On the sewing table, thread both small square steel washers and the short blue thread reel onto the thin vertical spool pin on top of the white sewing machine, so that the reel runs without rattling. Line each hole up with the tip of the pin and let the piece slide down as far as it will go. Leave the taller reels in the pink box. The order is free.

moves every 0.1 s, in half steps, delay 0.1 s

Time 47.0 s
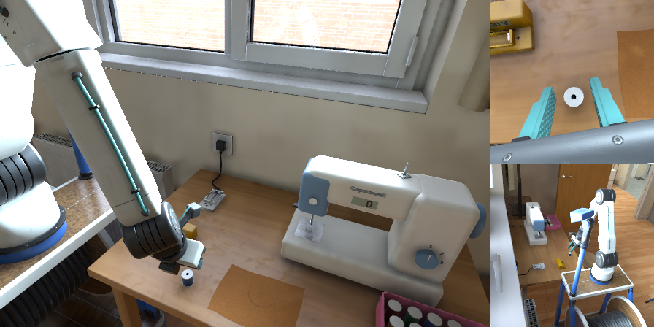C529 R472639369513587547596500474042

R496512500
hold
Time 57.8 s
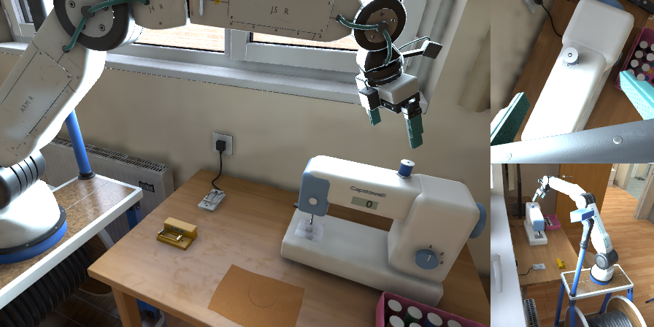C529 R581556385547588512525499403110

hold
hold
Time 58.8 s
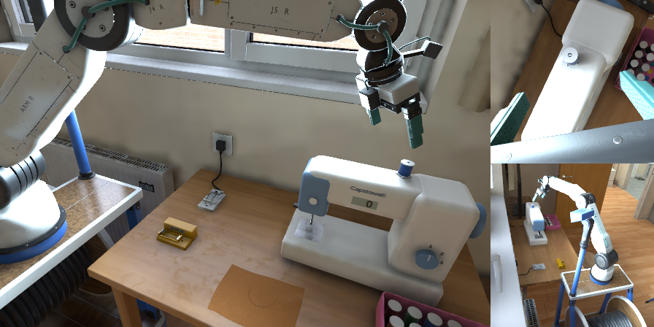C529 R581556385547588512525499403110

hold
hold
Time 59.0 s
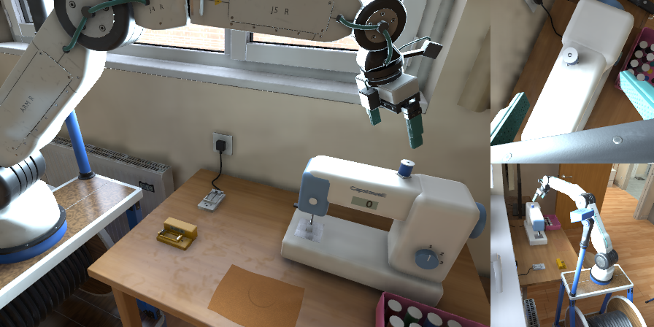C529 R581556385547588512525499403110

done
